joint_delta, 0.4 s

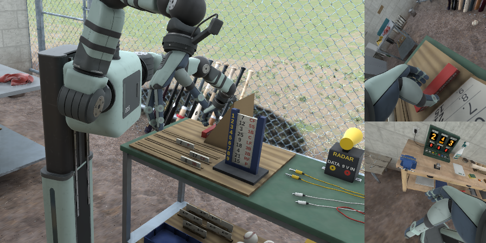R joints 170 -13 -36 99 15 -68 101, 398 -425 521, 48 -6 -88, -70 -63 -33, 81, tips 13 -10 103, 18 89 104, 3 90 105, -11 90 102. L joints 90 54 2 40 46 -49 72, 291 695 61, 17 -6 -98, 93 -33 18, 42, tips 13 -12 105, 18 -67 105, 4 -66 106, -10 -67 102. Torso joints 741. Base. Camera 550 -1061 766, -21 90 -37, 96 25 7

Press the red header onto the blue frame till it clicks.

L407490526440440461550499i500500500m500500500r500499500 B500500500
